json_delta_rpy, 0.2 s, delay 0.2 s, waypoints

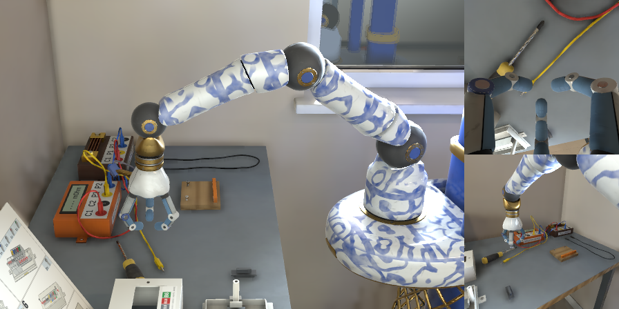R 644 -6 72, 5 0 -100, -93 -36 -5, 30, tips 0 -23 133, 20 12 132, -20 11 133. Base. Camera 757 1198 833, -22 -87 -44, -97 24 1

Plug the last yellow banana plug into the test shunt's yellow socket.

{"arm": {"position": {"x": -3.3, "y": 14.6, "z": -40.6}, "rotation": {"roll": -0.1, "pitch": 2.6, "yaw": -9.7}, "thumb": {"thumb_x": 0.0, "thumb_y": 0.1, "thumb_z": 0.0}, "index": {"index_x": 0.1, "index_y": 0.1, "index_z": -0.1}, "middle": {"middle_x": -0.4, "middle_y": 0.4, "middle_z": -0.4}}, "base": {"forward": 0.0, "left": 0.1, "turn_left": 0.0}}
